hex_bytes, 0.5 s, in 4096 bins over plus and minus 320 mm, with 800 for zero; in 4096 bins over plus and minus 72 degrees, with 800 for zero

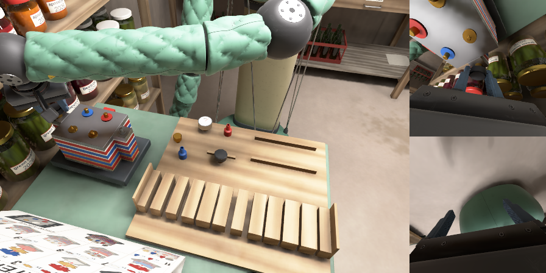R -107 1243 956, 45 87 20, -10 -18 98, 110. L -372 447 499, -16 91 39, -92 1 -39, 35. Base. Camera 1441, 0 74 67, 100 1 0

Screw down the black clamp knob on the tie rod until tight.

8008008008008008000007FE7FE7FF72C7FE63F8C7800800801
